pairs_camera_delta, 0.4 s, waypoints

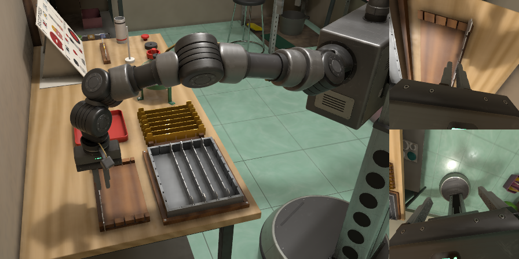R 336 -439 1468, 0 81 58, 68 -42 60, 110. L -242 143 1089, 0 81 58, -96 16 -23, 11. Camera 826, 0 -81 -58

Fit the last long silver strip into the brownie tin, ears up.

R: position x=+0 y=+0 z=+0 | L: position x=-13 y=+3 z=-3 rotation rx=+0.0 ry=-0.2 rz=+0.4
